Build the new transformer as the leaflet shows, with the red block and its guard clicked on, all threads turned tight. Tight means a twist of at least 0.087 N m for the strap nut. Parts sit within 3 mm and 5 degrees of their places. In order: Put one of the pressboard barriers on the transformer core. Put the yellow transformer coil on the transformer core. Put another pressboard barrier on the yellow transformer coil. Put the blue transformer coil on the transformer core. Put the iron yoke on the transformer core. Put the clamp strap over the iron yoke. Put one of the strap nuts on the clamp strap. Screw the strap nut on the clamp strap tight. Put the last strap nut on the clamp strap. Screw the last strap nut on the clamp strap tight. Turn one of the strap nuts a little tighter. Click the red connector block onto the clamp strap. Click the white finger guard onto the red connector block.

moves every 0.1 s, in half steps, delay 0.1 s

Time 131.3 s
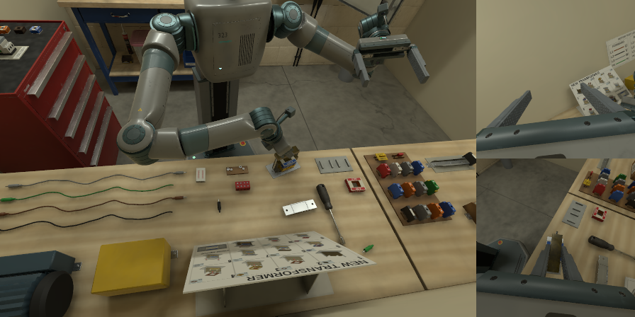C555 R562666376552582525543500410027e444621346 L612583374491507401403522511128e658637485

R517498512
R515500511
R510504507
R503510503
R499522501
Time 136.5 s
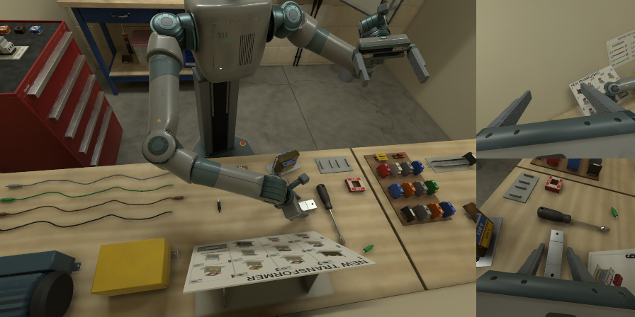C555 R575691330558580515526500403057e456634350 L612583374491507401403522511128e658637485

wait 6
R496496501
hold
hold
R497484503
R494468508
R491440525500498500500e486464488
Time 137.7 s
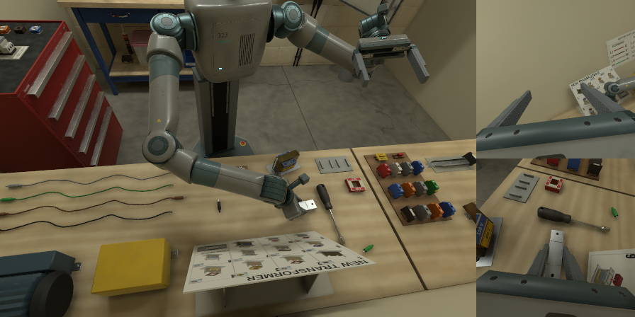C555 R575691330558580515526500403036e456634350 L612583374491507401403522511128e658637485

R483414546500496500500e474456486
R470394577501490499500e461450484
R461390602501486499500
R453400626501484499500
R446418639501482499500
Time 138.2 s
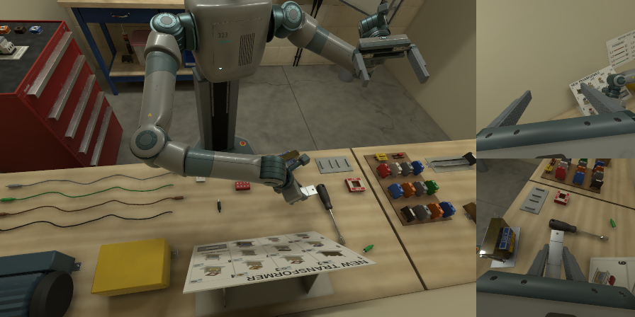C555 R572675340558580517529499404036e449625347 L612583374491507401403522511128e658637486

R443448648503480500500
R445474646503480500500
R454496621503484500500
R465506589503488500500
R480508552
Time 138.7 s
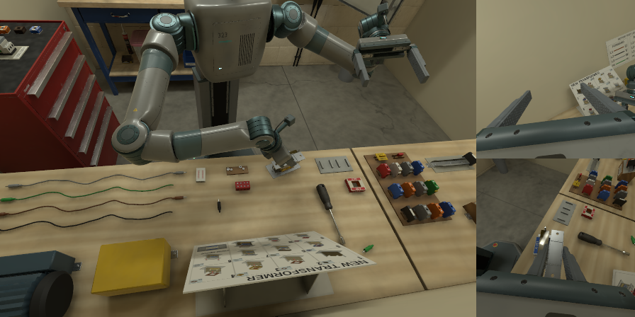C555 R562664368556579524540499409036e440622346 L612583374491507401403522511128e658637486

hold
R495502510500498500500
hold
R497498503
hold
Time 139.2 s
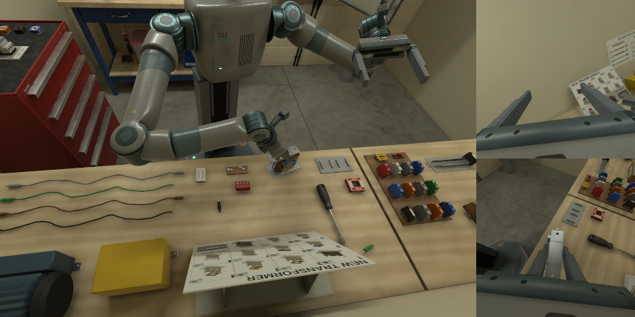C555 R559666374555579527543500410036e439623347 L612583374491507401403522511128e658637485

R503498506
R512500510
R522506515
R529510517e534502499
R528514515
R519510512
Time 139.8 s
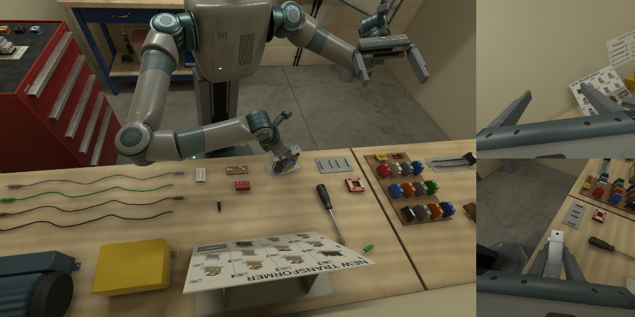C555 R562667376555579527544500410036e442624347 L612583374491507401403522510128e658637485

R511510509
R503514506
R500520503
R499520501
R499516501
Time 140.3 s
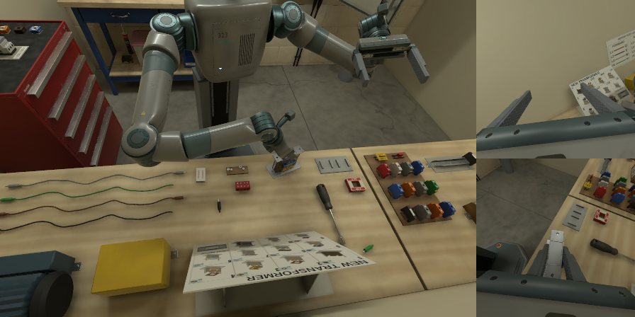C555 R565670378555579527543500410036e445625347 L612583374491507401403522511128e658637485

R497510503
hold
hold
R497500503500500500514
hold
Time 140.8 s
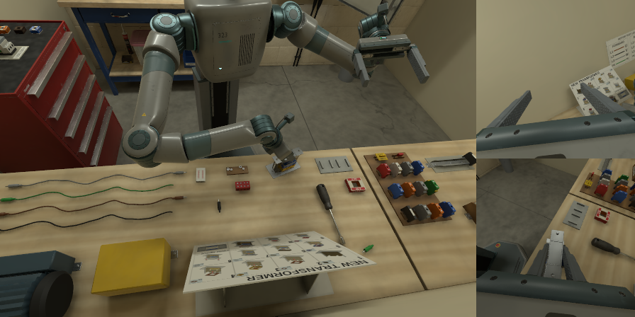C555 R566672378555580526543500410036e445627347 L612583374491507401403522511128e658637485

hold
hold
R497494500 L496498498500500500460
R493484498 L486500485503498500460
R488470492 L474502466508496500460
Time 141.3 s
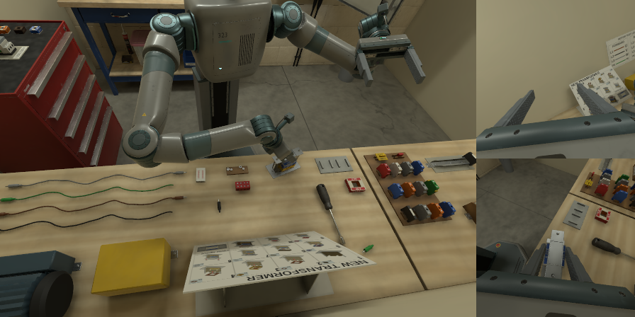C555 R565673378555580526543500410050e445627347 L612583374491507401403522511095e658637485

R473454476499506499500 L453506437517492501460
R458442454500514500500 L431510411528490501460
R434442422500526500500 L406520396540486502472
R413448398500538500500 L388528394549482503500
R391462385500550500500 L372540406558478504500e401392275
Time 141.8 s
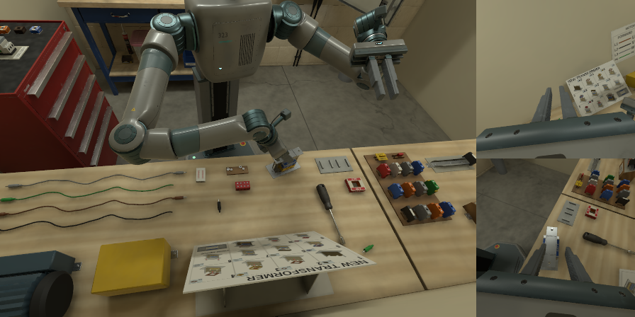C555 R559663369557580521535500406050e438622346 L601586358497524403402519508020e654632459

R374472385500558503500 L361552424564478504500e404364311
R361480391500564503500 L356566448568476505500e410340349
R352486402500568503500 L358580468570476508500
R345494415500570503500 L363594490572476510500
R340500424500570503500e363482561 L367608506570480511500e411372424
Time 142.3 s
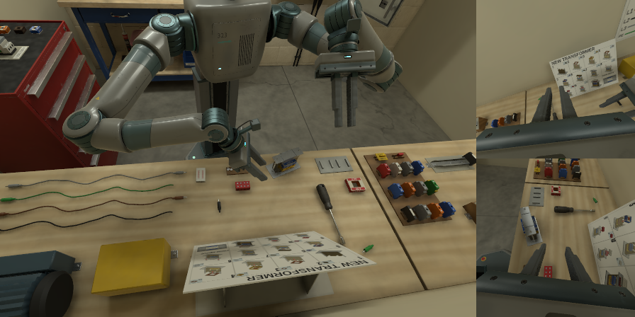C555 R532659347560580496494500400050e411616351 L574598344509564423401512499020e635606422

R334510435500568503500e367482568 L370618522565482511500e437348458
R331514447500566503500e372482577 L383622535560482512500e449350477
R329518462500562503500e376486584 L390630549555484515500e442418469
R328524471500558503500e382484593 L397634554550486516500e436470464
R332532484503552503500 L404640559546490515500e441520459
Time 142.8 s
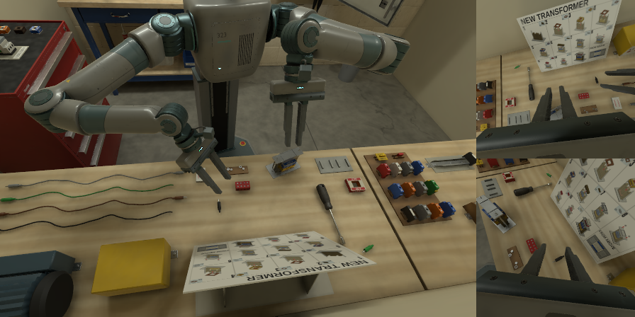C555 R498661334551581470449500414050e383613366 L548623349510591459401507491020e618582409

R342534494501544501500 L410640562539490513500
R370530503501534501500 L417644566535492511500
R403522508500524503500 L422644569531494510500
R445512508 L428644572528496510500
L435646571525496509500
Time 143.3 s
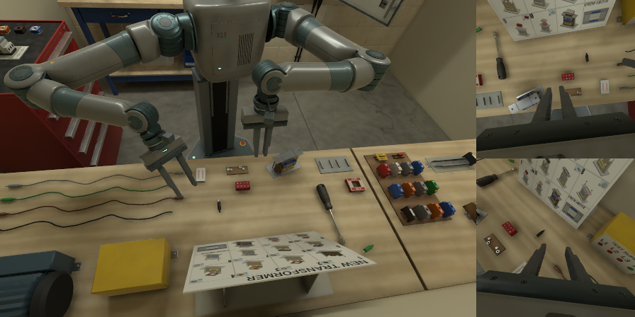C555 R470667333540582459428500430050e363609385 L530652361505599485401503486020e607591401

L441644571521496508500
R500500503 L446636569517496506500
L458612558513498505500
L470582544510498505500
L481546526
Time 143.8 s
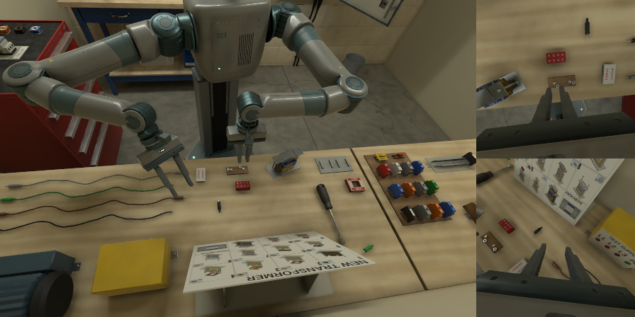C555 R468668333539582458427500431050e361608387 L519680373501600498401501483020e600612398

hold
L498506507
hold
hold
L501498501
hold
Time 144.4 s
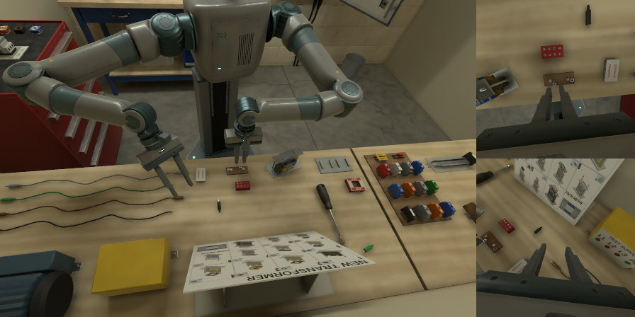C555 R468668333539582458427500431050e361608387 L517684376500600500401500483020e599617399

hold
R506498503 L503496503
hold
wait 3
L501502501500504500500
L504508499500508500500
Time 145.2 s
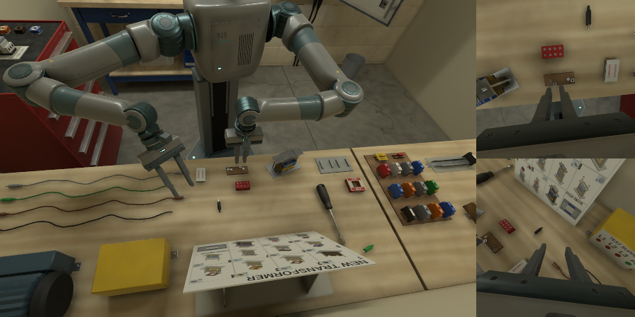C555 R469668333539582458427500431050e362608387 L517684376500600500401500483020e599616399

L504516499500510500500
L504522499
L501530501499504499500
L501534501
L500528503
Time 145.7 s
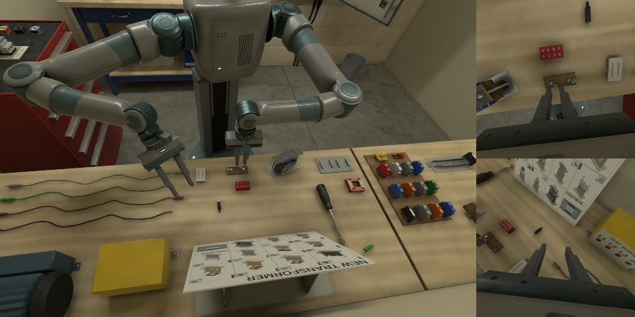C555 R469668333539582458427500431050e362608387 L518687375500600500401500488020e599618399

L500520503
hold
hold
hold
L501498501500500500487
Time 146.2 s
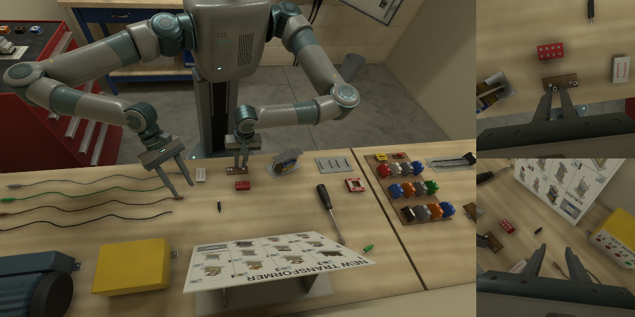C555 R469668333539582458427500431050e362608387 L518691375500600500401500488020e599621399

hold
hold
hold
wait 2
L503488503
L506474503500498500500
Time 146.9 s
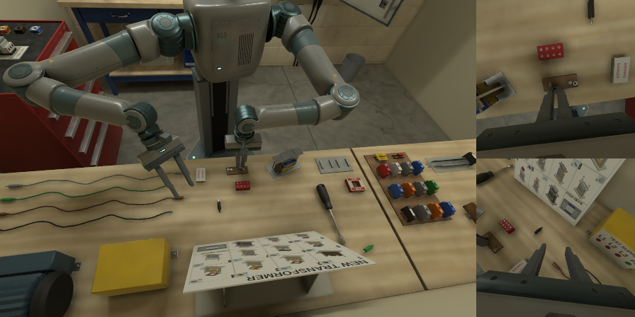C555 R469668333539582458427500431050e362608387 L518691375501600500401501488009e599621399

L515446502500488500500
L528422501500472500500
L550402498500446500500
L570394496500422500500
L587404493500400500500e570446528
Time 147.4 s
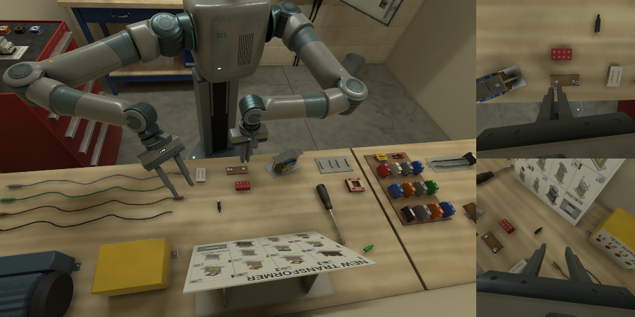C555 R469668333539582458427500431050e362608387 L523679375501600500405500470009e602615400

L597422492500386500500e578454537
L599452493500384500500
L595478494500388500500
L578498496500410500500
L560508497500434500500
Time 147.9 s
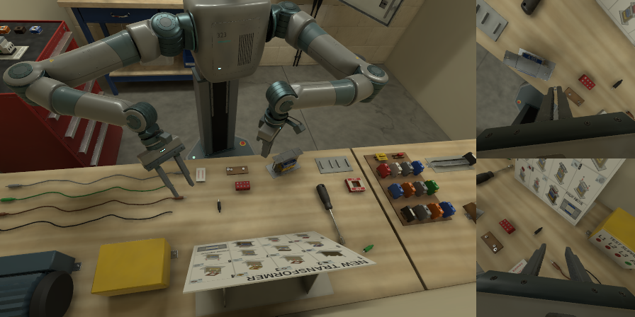C555 R469668333539582458427500431050e362608387 L541667373500600500452500412009e617607407

L534508499500462500500
hold
hold
hold
L503498503
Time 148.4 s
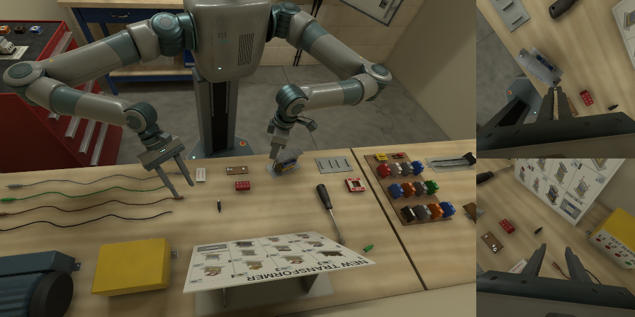C555 R469668333539582458427500431050e362608387 L547668372500600500473500404009e623608411

hold
hold
hold
L501498504
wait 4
L504500502
L507500502
L511502500
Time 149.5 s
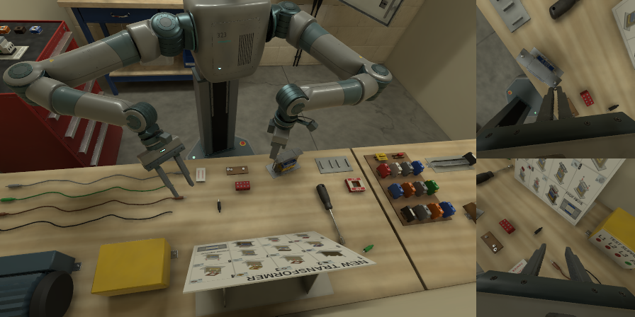C555 R469668333539582458427500431050e362608387 L547668372500600500473500404009e623608411

L514502501
L514502501
L511502500
L508504500
L504504502
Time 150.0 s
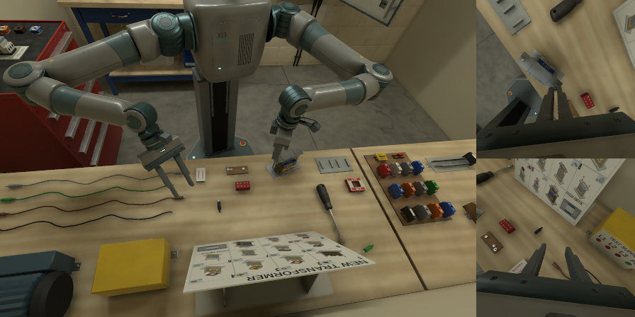C555 R469668333539582458427500431050e362608387 L550669372500600500473500404009e624608412

L501504501
L501502501
L501502501
hold
L501502504
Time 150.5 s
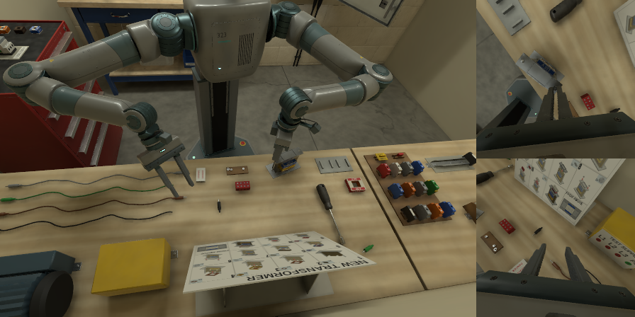C555 R469668333539582458427500431050e362608387 L550670372500600500473500404009e625609412

L501498501
hold
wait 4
L501498504500514500500
L503498506500530500500
L503498506500542500500
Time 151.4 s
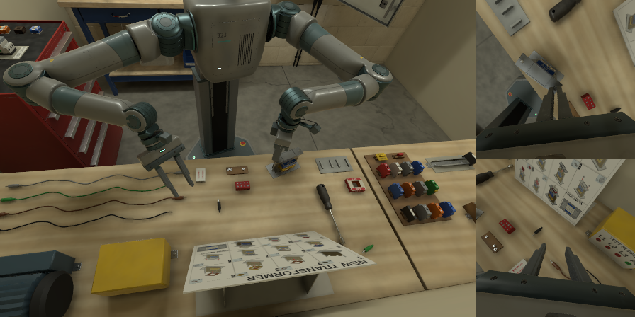C555 R469668333539582458427500431050e362608387 L550670372500600500470500405009e625609412

L503498506500546500500
L503498506500546500500
L503498506500546500500
L503498506500546500500
L504498504500546500500
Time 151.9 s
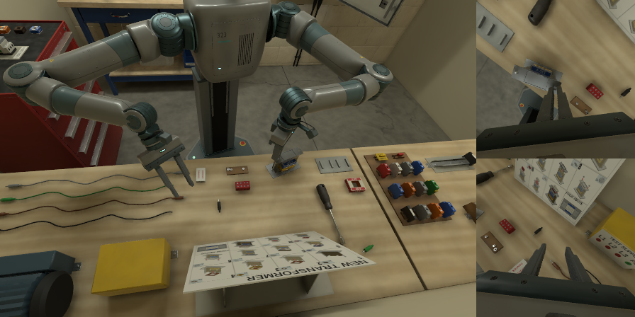C555 R469668333539582458427500431050e362608387 L550670372500600500442500419009e625609413

L504498504500546500500
L504498504500546500500
L504498504500546500500
L504498504500546500500
L504498504500546500500
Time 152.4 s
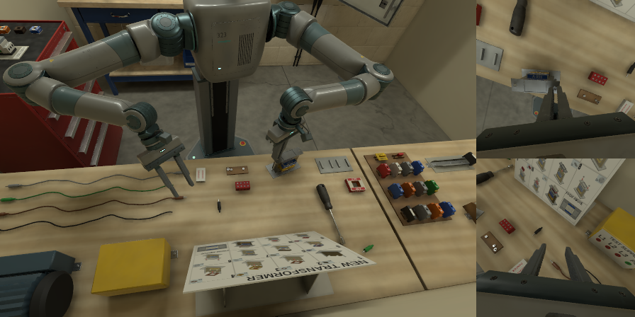C555 R469668333539582458427500431050e362608387 L551670372500600500419500442009e625608413

L504498504500546500500
L504498504500546500500
L504498504500544500500
L504498504500532500500
hold
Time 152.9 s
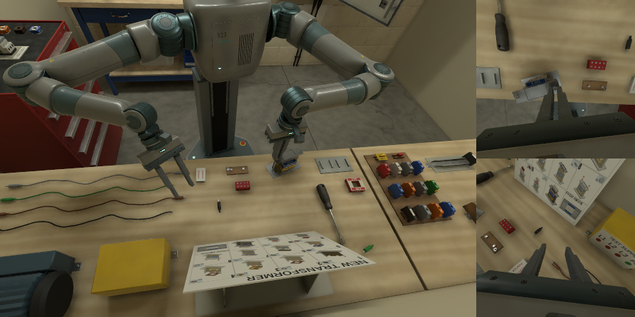C555 R469668333539582458427500431050e362608387 L551670373500600500404500471009e626608413

hold
hold
hold
L503498503500500500505
hold
hold
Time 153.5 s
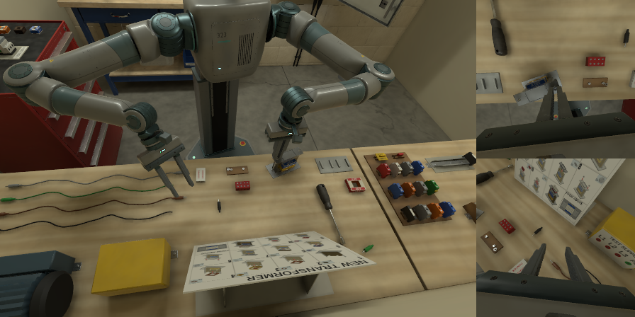C555 R469668333539582458427500431050e362608387 L551670373500600500403500476015e626608414

hold
hold
L502498496
L503498492500494500500
L503498492500464500500
L502500496500432500500
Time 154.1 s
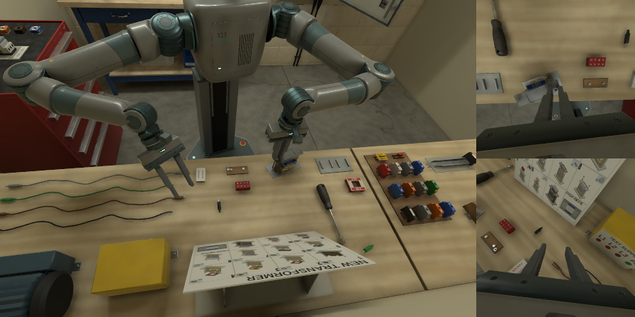C555 R469668333539582458427500431050e362608387 L552670372500600500403500475014e626608413

L501500499499406499500
L501500501499394499500e499500499
L501498501499392499500
L503498503499394501500
L501498504499412501500
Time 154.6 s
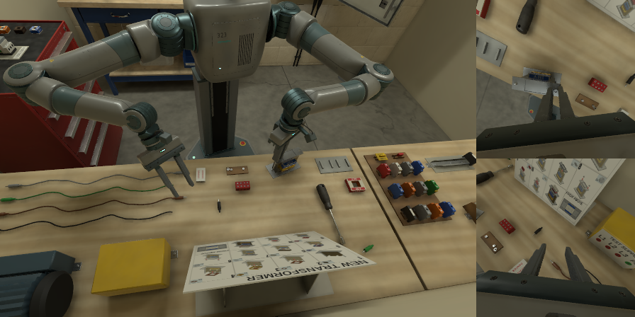C555 R469668333539582458427500431050e362608387 L552670371500600500434500425014e625608413

L501498504500432500500
L500498503500460500500
hold
hold
L501498501500500500493
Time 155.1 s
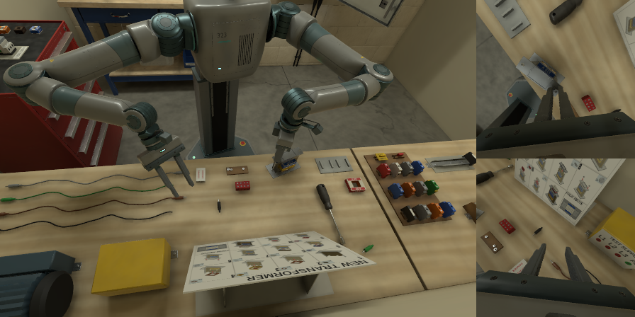C555 R469668333539582458427500431050e362608387 L552670371500600500473500404014e626609413

L503498503500500500500
hold
hold
L503498503500508500500
L503498503500544500500
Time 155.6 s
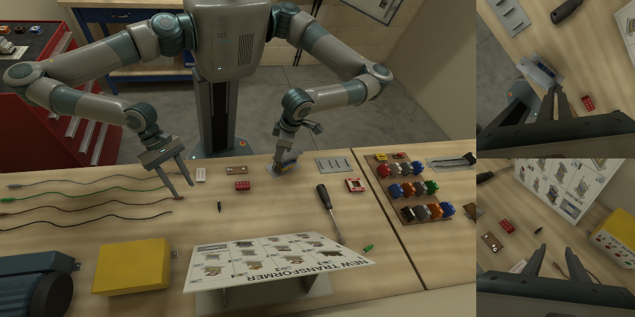C555 R469668333539582458427500431050e362608387 L552670371500600500473500404009e626609413

L503498503500586500500
L503498503500618500500
L503498503500634500500
L503498503499638499500
L503498503499640499500
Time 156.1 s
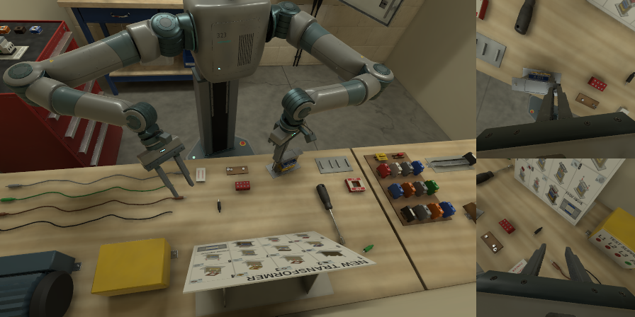C555 R469668333539582458427500431050e362609387 L552670371500600500420500439009e626609413

L503498503500640500500
L503498503500642500500
L503498503500642500500e497486497
L503498503500642500500
L503498503500640500500
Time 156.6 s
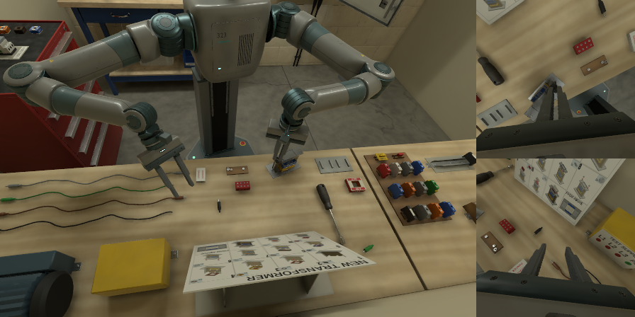C555 R469668333539582458427500431050e362609387 L552670371500600500405500533009e626607413

L503498503500640500500
L503498503500640500500
L503498503500640500500
L503498503500640500500
L503498503499640499500
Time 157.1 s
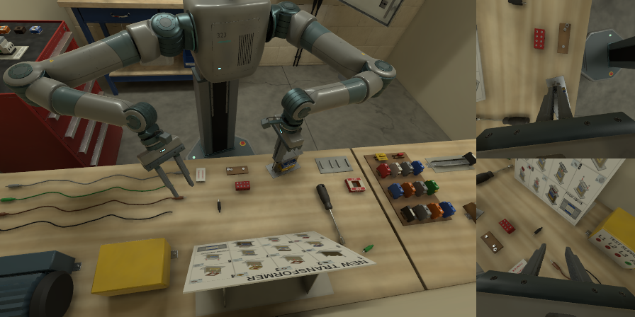C555 R469668333539582458427500431050e362608387 L552670371500600500474500597009e626606413

L503498503499642499500
L503498503500642500500
L503498503500642500500
L503498503500640500500e499490499
L503498503500640500500
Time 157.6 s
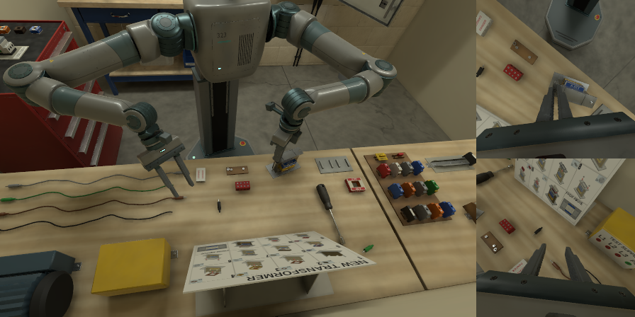C555 R469668333539582458427500431050e362608387 L552670371500600500566500575009e626605413

L503498503499640499500
L503498503499640499500
L503498503499640499500
L503498503500640500500
L503498503500632500500
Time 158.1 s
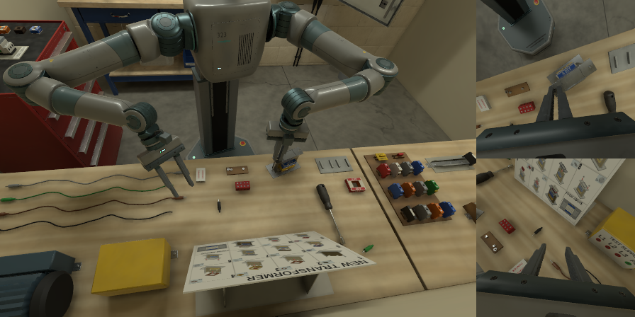C555 R469668333539582458427500431050e362608387 L552670371500600500599500487009e626604413

L503498503500596500500
hold
hold
hold
hold
